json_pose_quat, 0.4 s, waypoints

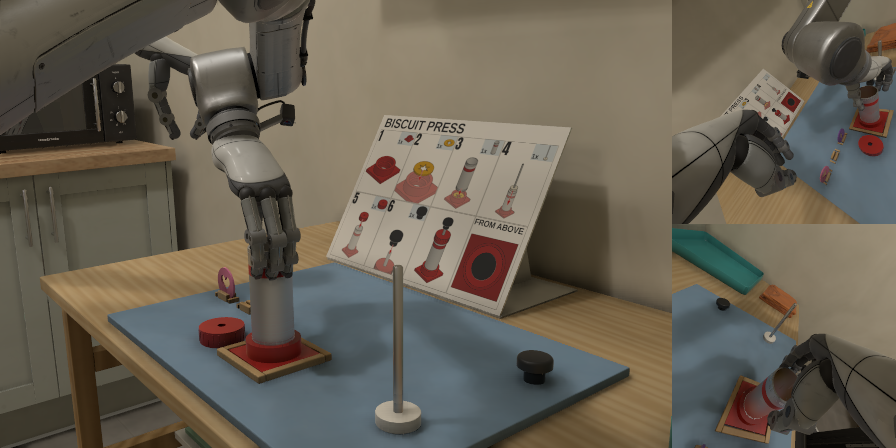R 543 7 140, -1 0 -100, -17 -98 0, 59, tips 13 13 134, 25 88 135, 6 89 135, -11 89 132. L 561 277 276, 0 0 -100, -87 50 0, 14, tips 16 -35 134, 25 -66 135, 7 -66 135, -11 -66 131. Camera 158 -695 365, 55 80 -23, 82 -57 -2
{"right": {"position": [0.543, 0.007, 0.140], "rotation": [0.002, -0.996, 0.087, 0.004], "gripper": 0.059, "thumb": [0.013, 0.013, 0.134], "index": [0.025, 0.088, 0.135], "middle": [0.006, 0.089, 0.135], "ring": [-0.011, 0.089, 0.132]}, "left": {"position": [0.561, 0.277, 0.276], "rotation": [0.000, 0.500, -0.866, 0.002], "gripper": 0.014, "thumb": [0.016, -0.035, 0.134], "index": [0.025, -0.066, 0.135], "middle": [0.007, -0.066, 0.135], "ring": [-0.011, -0.066, 0.131]}}

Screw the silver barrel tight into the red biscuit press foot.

{"right": {"position": [0.542, 0.006, 0.142], "rotation": [-0.001, -0.937, -0.349, 0.005], "thumb": [0.012, 0.013, 0.134], "middle": [0.007, 0.088, 0.135]}, "left": {"position": [0.561, 0.276, 0.276], "gripper": 0.015, "middle": [0.007, -0.065, 0.135], "ring": [-0.011, -0.067, 0.131]}}
